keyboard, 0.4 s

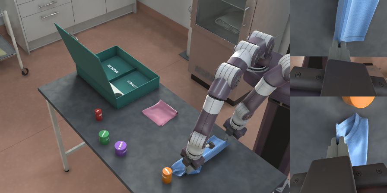R 191 1245 920, -8 99 11, -62 -13 77, 4. L 399 1244 1093, -12 98 15, -62 -19 76, 4. Base. Camera 1317, 0 66 75, 100 0 0

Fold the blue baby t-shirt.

R> d15 f22 s18 i2 j2 x3 L> d14 f22 s17 i3 j2 x1
